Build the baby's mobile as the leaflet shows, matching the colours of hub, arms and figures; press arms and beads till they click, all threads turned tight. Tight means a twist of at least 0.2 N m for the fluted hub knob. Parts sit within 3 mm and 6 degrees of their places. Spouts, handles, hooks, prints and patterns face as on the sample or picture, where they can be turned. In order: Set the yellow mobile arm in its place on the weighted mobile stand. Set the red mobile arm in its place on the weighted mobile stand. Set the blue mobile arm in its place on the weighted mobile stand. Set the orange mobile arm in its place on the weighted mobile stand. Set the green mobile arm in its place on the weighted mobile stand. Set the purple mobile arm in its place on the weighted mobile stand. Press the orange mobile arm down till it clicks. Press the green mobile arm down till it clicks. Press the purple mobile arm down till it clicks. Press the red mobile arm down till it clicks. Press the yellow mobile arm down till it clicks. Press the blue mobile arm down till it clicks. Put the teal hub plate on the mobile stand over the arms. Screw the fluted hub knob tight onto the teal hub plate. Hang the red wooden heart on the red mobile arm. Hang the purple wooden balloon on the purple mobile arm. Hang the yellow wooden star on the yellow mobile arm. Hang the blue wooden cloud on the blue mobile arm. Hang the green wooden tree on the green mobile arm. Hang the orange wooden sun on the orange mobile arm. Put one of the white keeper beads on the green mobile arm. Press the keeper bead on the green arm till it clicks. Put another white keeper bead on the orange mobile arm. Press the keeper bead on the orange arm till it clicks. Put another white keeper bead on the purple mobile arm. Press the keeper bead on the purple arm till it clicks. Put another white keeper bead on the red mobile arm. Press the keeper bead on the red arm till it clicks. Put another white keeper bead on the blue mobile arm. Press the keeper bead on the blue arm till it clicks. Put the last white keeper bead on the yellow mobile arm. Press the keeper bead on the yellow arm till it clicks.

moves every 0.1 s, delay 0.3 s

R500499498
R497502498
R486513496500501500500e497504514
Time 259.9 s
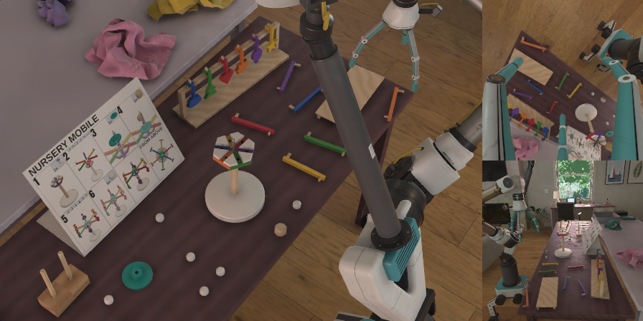C552 R596810567500600500449500414175t500404700i583548700m417548700e667775525

R471529491500502499500e494508525
R459543485500504500500e491512535
R459545481e491514535
R471533483500503501500e494512527
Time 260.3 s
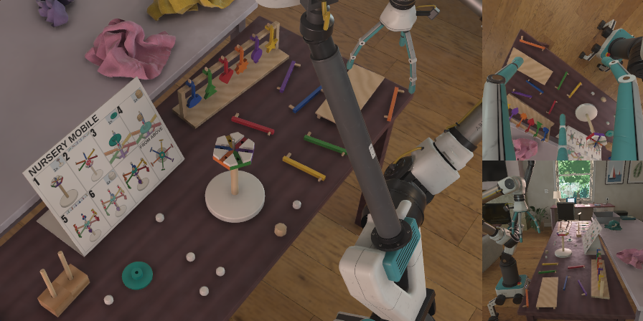C552 R594813566500600500449500414175t500404700i583548700m417548700e667775525

R485517489
hold
R499501497
hold
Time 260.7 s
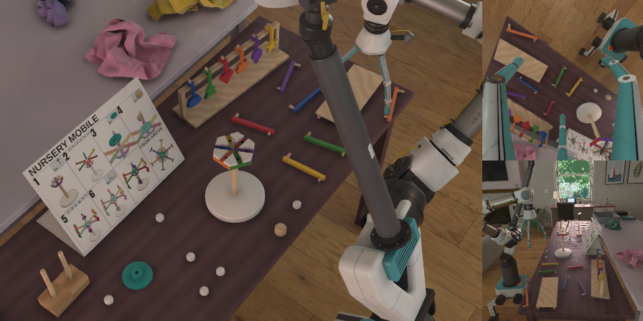C552 R582826562501600500446500416175t500404700i583548700m417548700e664778535

hold
hold
hold
hold
R501497498
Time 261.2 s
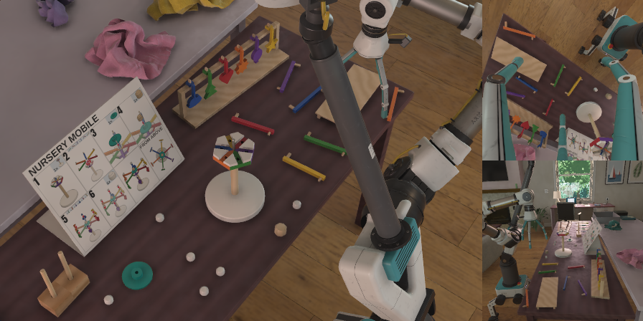C552 R581828561500600500445500416175t500404700i583548700m417548700e664779536

R501497497
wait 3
R496504497t500501500i499500500m501500500
R491510495t500507500i494497500m506497500
R483520492500500501500t500512500i490494500m510494500
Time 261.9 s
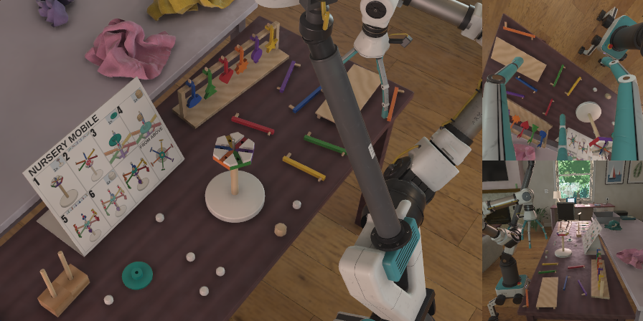C552 R581827560500600500445500416175t500404700i583548700m417548700e664779536

R475528490499500501500t500511500i490494500m510494500
R469537487498500502500t500511500i491494500m509494500
R464543486t500511500i491494500m509494500
R461546485498500502500t500511500i491495500m509495500
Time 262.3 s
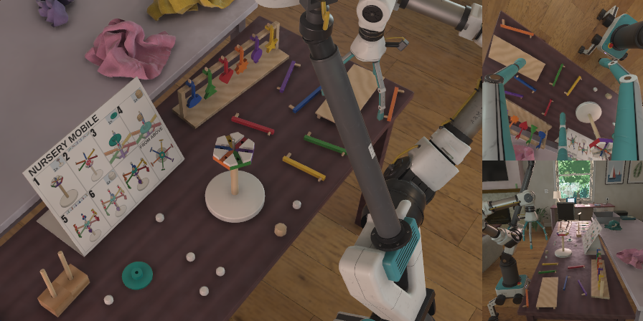C552 R579829560500600500445500416169t500409700i579546700m421546700e663778537

R461547484498500502500t500511500i490495500m510495500
R460548483498500502500t500511500i490495500m510495500
R461548483498500503500t500511500i490495500m510495500
R462549484t500511500i490494500m510494500
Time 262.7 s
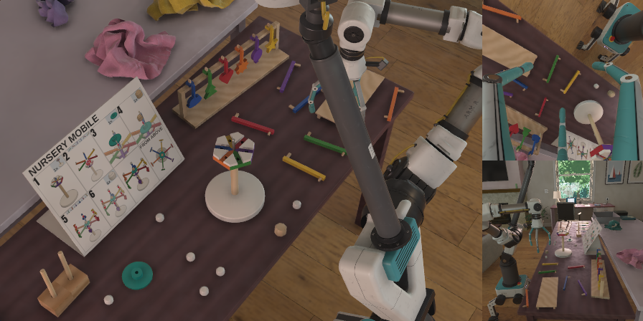C552 R566845555499600498445498416135t500426700i564537700m436537700e656776543

R466549486t500511500i490494500m510494500
R473547488499500502500t500511500i490494500m510494500
R482543491t500512500i490494500m510494500
R491533494t500512500i490494500m510494500
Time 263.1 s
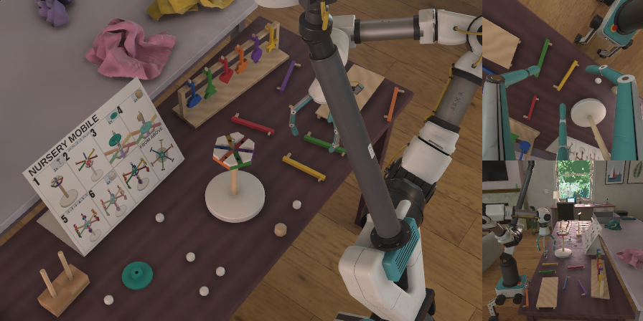C552 R553861550497600495445495416106t500441700i552530700m448530700e643773550

R496524496t500512500i490494500m510494500e489509514
R499513497t500512500i490494500m510494500e495508511
Rt500512500i489494500m511494500e498506508
Rt500513500i489494500m511494500
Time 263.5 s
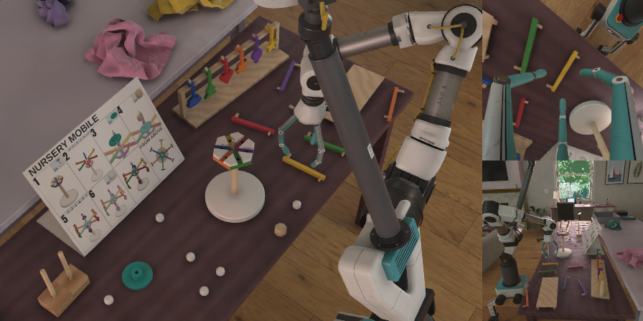C552 R545877547496600495445493416076t500457700i539523700m461523700e632772555

Rt500506500i490494500m510494500
Rt500504500i495497500m505497500
Rt500505499i496497499m504497499
R500502498501500499500t500502500i499499500m501499500
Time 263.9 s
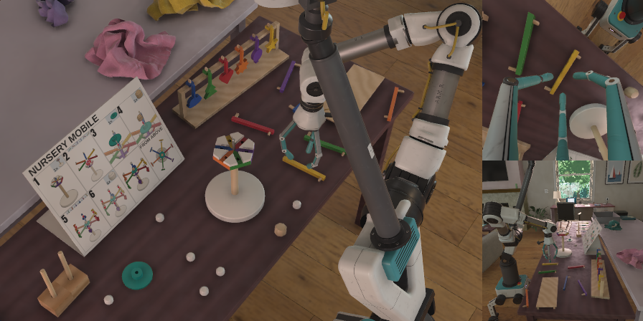C552 R545880547496600495445493416045t500473700i526515700m474515700e631773557

R498508496503500498500e488504509
R498515495504500497500e481505511
R498520495504500497500t500499500e479507514
R499521497e482509514
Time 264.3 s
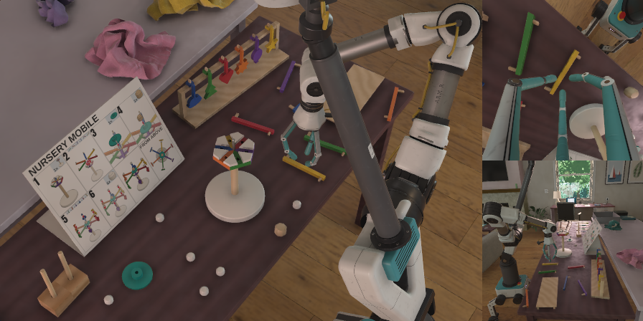C552 R545880547496600494445493416031t500479699i520511699m480511699e630773557

R499518498e487512515
R499513499e493513514
R500507499e497510510
Re499506505
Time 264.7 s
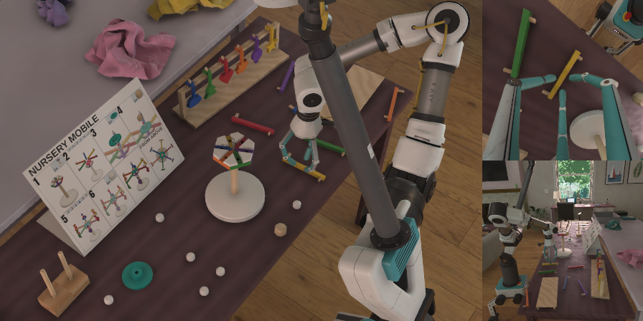C552 R544886546499600498445498416032t500477700i520511700m480511700e624774561

hold
Rt500506500i494497500m506497500
Rt500512500i490494500m510494500
Rt500512500i490494500m510494500
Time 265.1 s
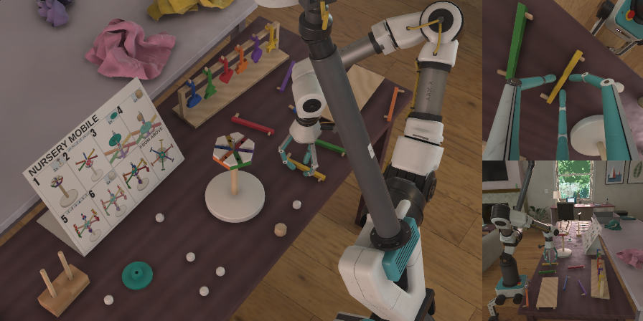C552 R544890546499600499445499416032t500477700i520511700m480511700e622777564

Rt500510497i488493496m512493496
Rt500521490i473484486m527484486
Rt500532483i462477476m538477476
Rt500532484i466477478m534477478
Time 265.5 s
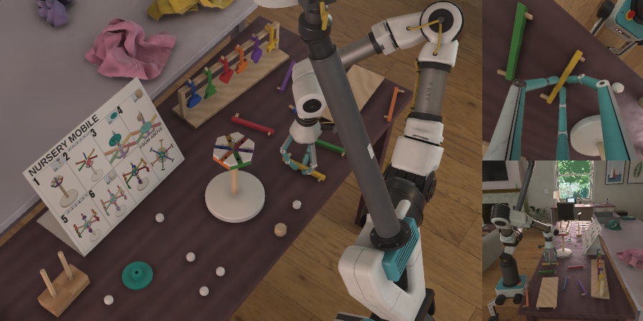C552 R544891546499600499445499416015t500486700i512507700m488507700e622777563

Rt500533484i465476476m535476476
Ri465475476m536475476
Rt500533485
hold
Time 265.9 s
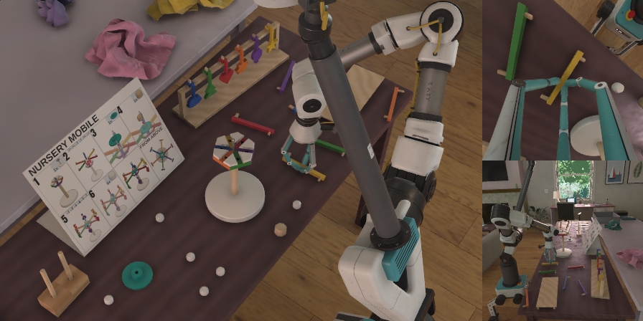C552 R544891546499600499445499416005t500489697i504507697m496507697e622777563

Rt500533484i464475476
hold
R500496499
R500492498e499493498
R500487498e499485495
R501481498e499478493
R501477498501500501500e499474493
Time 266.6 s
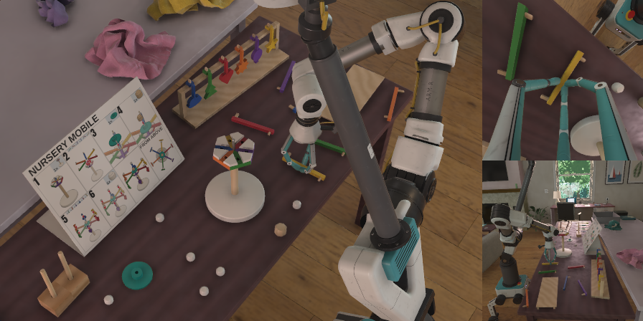C552 R544890546499600499445499416004t500489697i503507697m496507697e623777563

R501474499e499470493
R501469499e500467492
R501466498e500466491
R500465499e501467491
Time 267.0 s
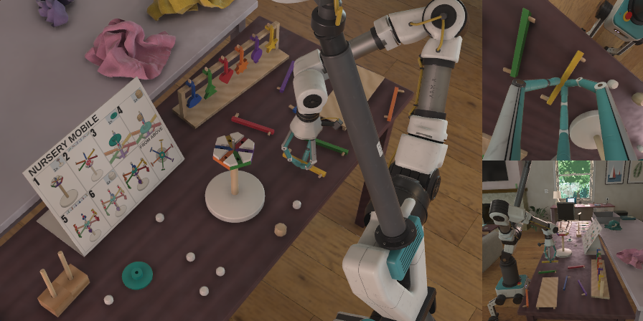C552 R544885546499600499445499416004t500489697i503507697m496507697e623770560

R500468499e500469492
R500471499e500471493
R501472499e500473494
R500474499e499474495
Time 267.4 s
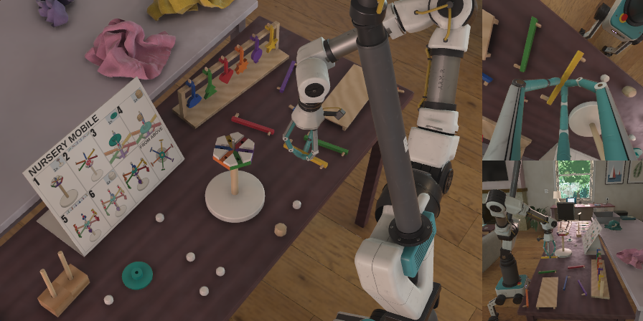C552 R544874546498600500445499416004t500489697i503507697m496507697e623757556

R500473499e500474495
R500474499e499474495
R500474498e499475496
R500474498e499475496
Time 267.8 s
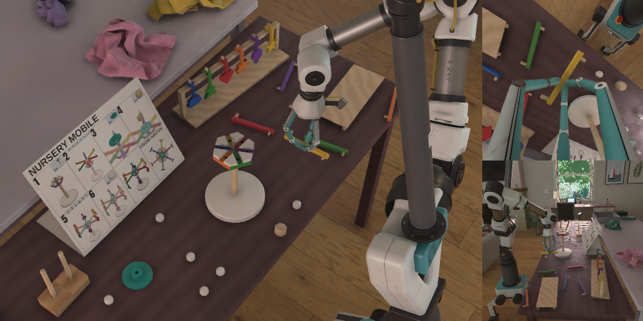C552 R544865546498600500445499416004t500489697i503507697m496507697e623747553

R500475498e499475496
R500474499e499475496
R500475499e499475497
R500473499e500474497
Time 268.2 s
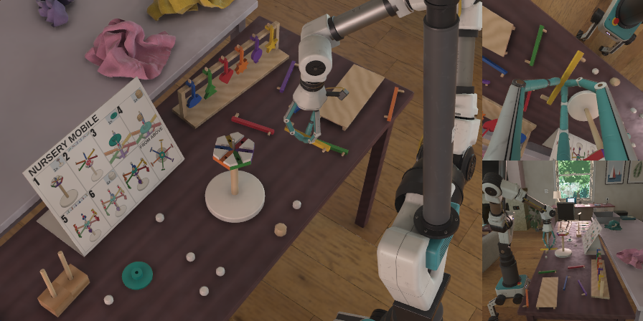C552 R544856546499600500445499416004t500489697i503507697m496507697e622737551

R500473499e499474497
R500472499e499473496
R501473498e498474497
R500472499e499473497
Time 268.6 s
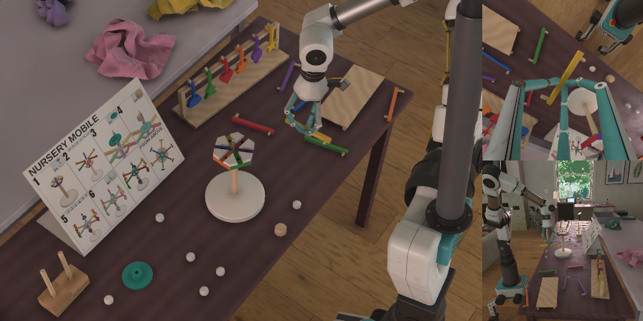C552 R544848546498600500445499416004t500489697i503507697m496507697e622728549

R500471499e499473496
R500472499500500500500e498474497
R500473499e498474497
R500472499e498474497
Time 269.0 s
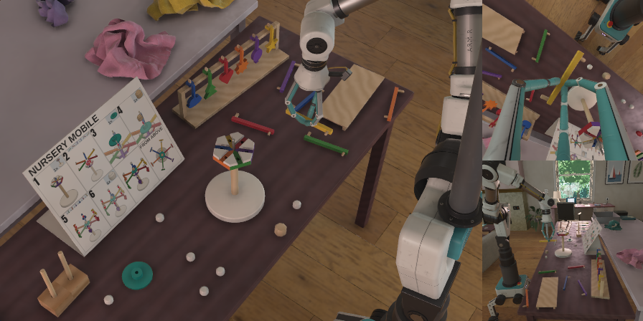C552 R544839546498600500445499416004t500489697i503507697m496507697e621718547

R500473499500500500500e498474497
R500473498e499474498
R500474498e498475499
R500473499e499475500
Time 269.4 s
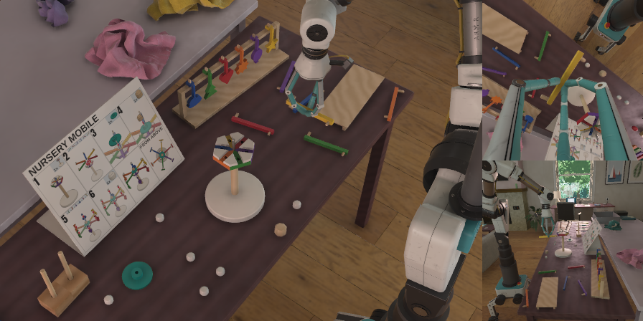C552 R544831546499600500445499416004t500489697i503507697m496507697e621708545

R501472499e500476501
R501472499e500476502
R500474498500500499500e499477503
R500478498e497478504
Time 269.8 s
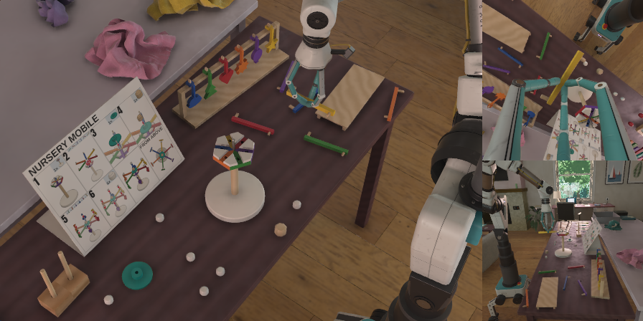C552 R544821546499600499445499416004t500489697i503507697m496507697e620699543

R500482499e498482504
R500486499e500488503
Re501494503
hold
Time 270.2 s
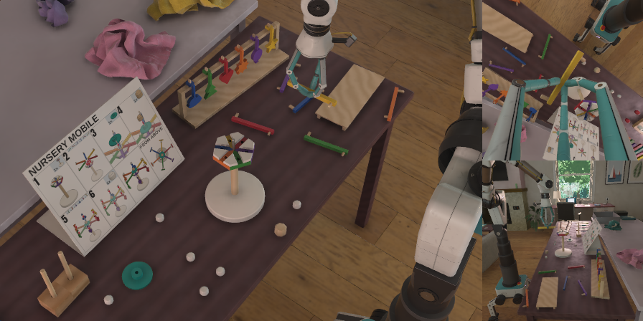C552 R544813546499600499445499416004t500489697i503507697m496507697e619690543

hold
hold
hold
R496495492e500503503
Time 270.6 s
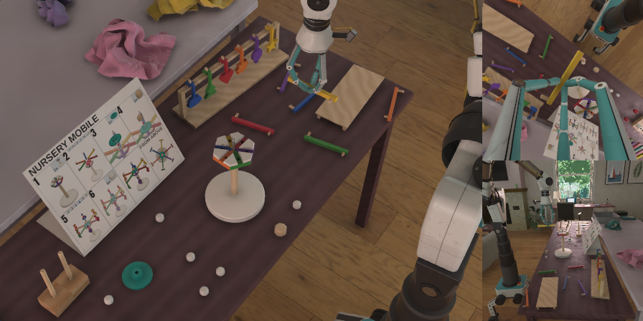C552 R544809546500600499445499416004t500489697i503507697m496507697e619686544

R490492485e497504503
R483488476e492506505
R478485470e489507506
R480486472e489508506
R484489477e491507506
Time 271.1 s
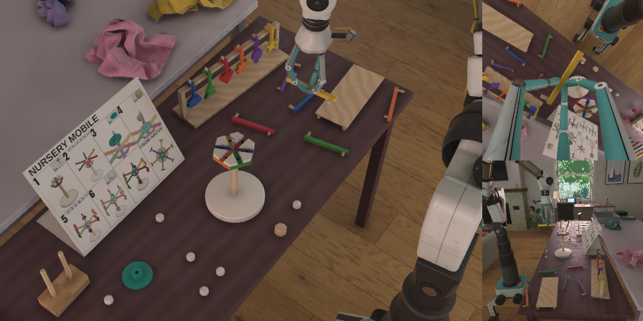C552 R543808544500600499445499416004t500489697i503507697m496507697e618686544

R491493486e495506505
Re499504504
hold
hold
